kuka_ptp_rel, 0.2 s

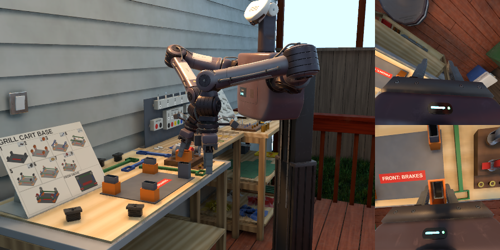R joints 108 23 -127 128 -73 -16 56, 369 -163 127, 24 -24 -94, -71 -71 0, 37. L joints 117 61 -124 112 -76 8 123, 438 305 195, 0 0 -100, 25 97 0, 52. Torso joints 799. Base. Camera 913 1465 564, -32 -93 -18, -94 33 0

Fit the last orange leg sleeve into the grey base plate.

R: PTP_REL {A1 -0.55, A2 -0.69, A3 0.08, A4 -0.30, A5 -0.11, A6 -0.13, A7 0.78}
R: GRIP(31.4)
